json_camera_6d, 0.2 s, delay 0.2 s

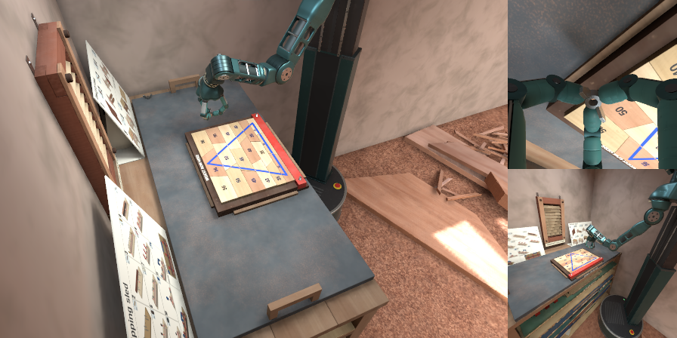R -166 -203 1269, -7 71 70, 66 56 -51, 14, tips 0 -16 135, 14 8 135, -12 7 135. Base. Camera 872, 1 -69 -72
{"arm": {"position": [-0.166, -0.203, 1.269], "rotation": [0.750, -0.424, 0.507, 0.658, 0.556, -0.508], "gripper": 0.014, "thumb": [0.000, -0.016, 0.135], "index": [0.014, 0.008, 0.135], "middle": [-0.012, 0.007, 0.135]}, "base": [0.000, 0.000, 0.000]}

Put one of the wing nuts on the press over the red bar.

{"arm": {"position": [-0.098, -0.132, 1.202], "rotation": [0.574, -0.587, 0.571, 0.819, 0.418, -0.394], "gripper": 0.000, "thumb": [0.000, -0.015, 0.135], "index": [0.010, 0.006, 0.133], "middle": [-0.010, 0.006, 0.133]}, "base": [0.000, 0.000, 0.000]}
